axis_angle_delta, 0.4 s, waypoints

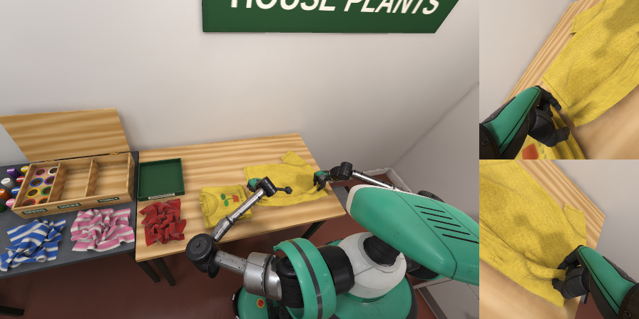R 456 -200 35, -24 -1 -97, 97 7 -24, 0, tips 14 37 123, 16 57 125, 6 44 71, -10 42 61, -22 40 57. L 465 145 58, -8 15 -99, -96 25 11, 24, tips 15 -20 124, 15 -74 126, 6 -43 74, -10 -40 66, -21 -40 59. Base. Camera -17 449 971, 60 -24 -76, -25 -96 10

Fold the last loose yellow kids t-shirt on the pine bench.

right position: 0.6 0.0 0.0; rotation: 0.00 -0.99 -0.10 3.9; gripper: 1.1; thumb: 0.1 -0.9 0.1; index: -0.1 0.9 0.0; middle: 0.0 0.0 0.3; ring: 0.0 0.0 0.3; little: 0.0 0.0 0.2
left position: 0.9 -0.3 1.4; rotation: -0.81 -0.42 0.42 2.0; gripper: 2.2; thumb: 0.0 -0.1 0.1; index: 0.0 0.0 0.0; middle: 0.0 0.0 0.0; ring: 0.0 0.0 0.0; little: 0.0 0.0 -0.1
base: 0.0 0.0 0.0
